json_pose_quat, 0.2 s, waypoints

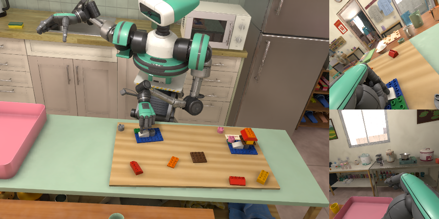R 388 -426 1225, 77 -11 -63, 6 -97 24, 96, tips 15 -12 123, 21 106 124, 4 106 125, -13 107 122, -28 104 102. L 439 18 843, 33 8 -94, -84 -44 -33, 0, tips 21 -44 80, 17 -48 125, 6 -44 74, -10 -40 67, -22 -38 60. Base. Camera 1468 273 1677, -83 -13 -55, -21 97 10
{"right": {"position": [0.388, -0.426, 1.225], "rotation": [0.098, 0.900, 0.080, 0.418], "gripper": 0.096, "thumb": [0.015, -0.012, 0.123], "index": [0.021, 0.106, 0.124], "middle": [0.004, 0.106, 0.125], "ring": [-0.013, 0.107, 0.122], "little": [-0.028, 0.104, 0.102]}, "left": {"position": [0.439, 0.018, 0.843], "rotation": [0.122, -0.840, 0.515, -0.121], "gripper": 0.000, "thumb": [0.021, -0.044, 0.080], "index": [0.017, -0.048, 0.125], "middle": [0.006, -0.044, 0.074], "ring": [-0.010, -0.040, 0.067], "little": [-0.022, -0.038, 0.060]}, "base": [0.000, 0.000, 0.000]}

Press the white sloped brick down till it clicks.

{"left": {"position": [0.438, 0.018, 0.832], "rotation": [0.120, -0.840, 0.515, -0.118], "thumb": [0.021, -0.045, 0.080], "index": [0.017, -0.049, 0.125], "middle": [0.006, -0.044, 0.075], "ring": [-0.010, -0.040, 0.066], "little": [-0.022, -0.039, 0.060]}, "base": [0.000, 0.000, -0.001]}
